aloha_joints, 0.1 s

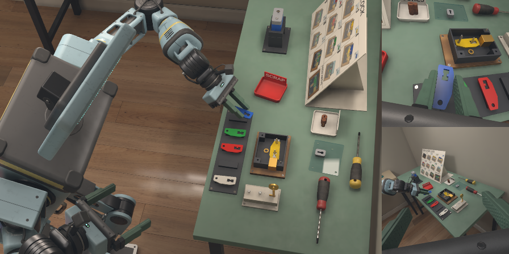R joints 104 63 -5 119 -67 79 9, 402 -263 1256, 54 79 -29, 82 -57 0, 110. L joints 98 74 -65 129 -126 56 43, 548 284 915, 73 -25 -64, -32 -95 0, 26. Torso joints 324. Base. Camera 765 -792 2355, -20 55 -81, 97 22 -9
[1.718, 1.286, -1.128, 2.252, -2.198, 0.975, 0.755, 0.23, 1.819, 1.101, -0.088, 2.074, -1.165, 1.380, 0.162, 1.00, 0.324, 0.000, 0.000, 0.000]

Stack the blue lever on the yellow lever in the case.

[1.782, 1.216, -1.115, 2.067, -1.829, 0.880, 0.262, 0.00, 1.818, 1.101, -0.088, 2.074, -1.165, 1.380, 0.162, 1.00, 0.324, 0.000, 0.000, 0.000]
